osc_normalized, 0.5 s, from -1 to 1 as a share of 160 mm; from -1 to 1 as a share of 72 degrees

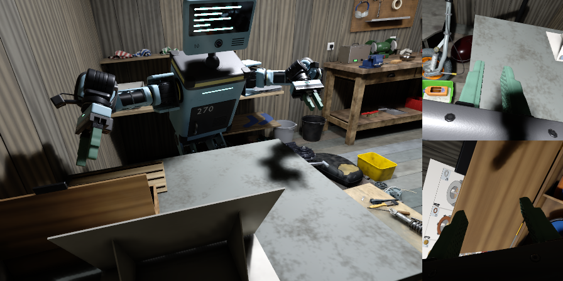R 649 -606 291, 63 -35 -70, -77 -42 -48, 66. L 633 163 264, 83 -29 -47, -33 -94 1, 22. Base. Camera 1261 -553 558, -83 38 -42, 44 89 -7

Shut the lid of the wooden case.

[0.120, -0.093, 0.074, 0.048, -0.087, -0.187, -0.20, 0.000, 0.000, 0.000, 0.000, 0.000, 0.000, 0.60, 0.000, 0.000, 0.000]
